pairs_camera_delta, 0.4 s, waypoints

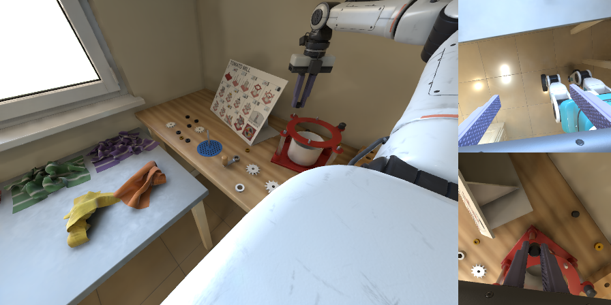R 274 -195 610, 0 73 68, 100 1 -1, 21. L -323 215 0, 0 73 68, 70 -49 52, 128. Base. Head -46 43. Camera 465, 0 -73 -68

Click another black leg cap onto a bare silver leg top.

R: position x=-4 y=+24 z=+7 grip=-21 | base forward=+0 left=+0 turn_left=+0.0 | head pan=+0.1 tilt=+0.0
